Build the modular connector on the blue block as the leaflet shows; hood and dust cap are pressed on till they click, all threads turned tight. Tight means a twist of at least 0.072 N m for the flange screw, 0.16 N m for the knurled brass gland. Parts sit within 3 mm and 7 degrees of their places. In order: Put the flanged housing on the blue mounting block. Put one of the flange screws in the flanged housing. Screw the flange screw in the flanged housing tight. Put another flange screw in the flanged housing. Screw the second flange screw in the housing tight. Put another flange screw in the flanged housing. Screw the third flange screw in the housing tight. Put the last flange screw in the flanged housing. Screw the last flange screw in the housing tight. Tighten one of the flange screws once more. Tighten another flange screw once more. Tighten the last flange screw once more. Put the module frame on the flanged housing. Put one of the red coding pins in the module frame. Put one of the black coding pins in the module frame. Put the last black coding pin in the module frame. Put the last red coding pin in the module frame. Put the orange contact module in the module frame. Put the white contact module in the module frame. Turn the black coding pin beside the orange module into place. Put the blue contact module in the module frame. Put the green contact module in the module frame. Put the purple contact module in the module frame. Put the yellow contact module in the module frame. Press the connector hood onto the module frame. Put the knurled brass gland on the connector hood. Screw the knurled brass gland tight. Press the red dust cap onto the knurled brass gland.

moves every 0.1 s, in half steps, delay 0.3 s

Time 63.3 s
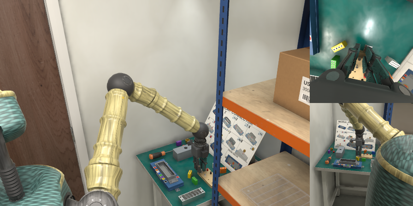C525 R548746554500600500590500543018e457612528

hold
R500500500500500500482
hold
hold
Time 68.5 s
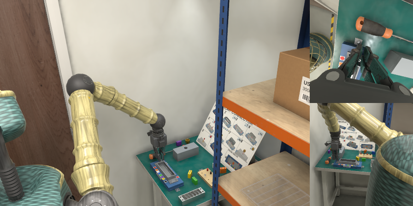C525 R494742576500600501590500543008e416609523

R496504500
R497504497
R498504495
R502502496
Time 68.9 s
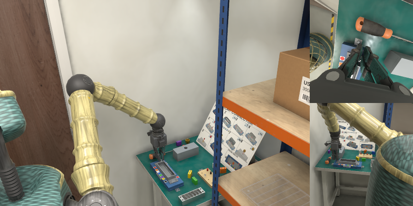C525 R493742577500600501590500543008e415609523

R503498499
R504498500
R504498502
hold
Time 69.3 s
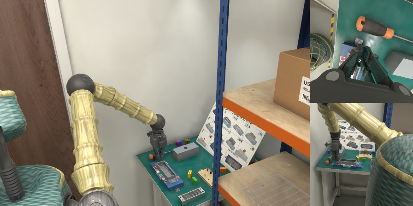C525 R493742576500600501590500543008e416609523

R501500503
R499500502
hold
hold
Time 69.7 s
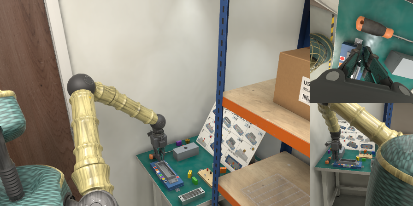C525 R493742576499600501590500543008e416609523

R500500500
R500506500
R500508500
R500506500
R500502500
hold
